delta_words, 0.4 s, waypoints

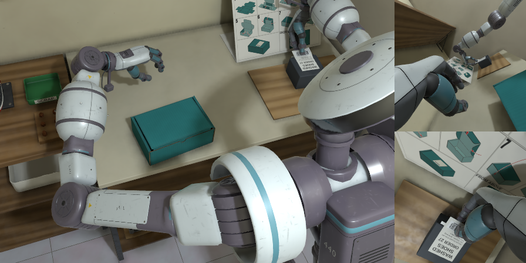R 503 1104 1267, 20 62 -76, -15 79 60, 0, tips 21 46 153, 30 66 154, 6 66 154. L -89 1008 1008, 44 85 29, -71 53 -47, 30, tips 21 -33 154, 30 -83 155, 5 -83 155. Base. Camera 1995, 5 80 60, 100 -7 0

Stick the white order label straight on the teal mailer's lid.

R up 50 tipaway 0t501511496i500496498m500496499 L right 0 close 1t500500500i500500500m500500500 B500500500
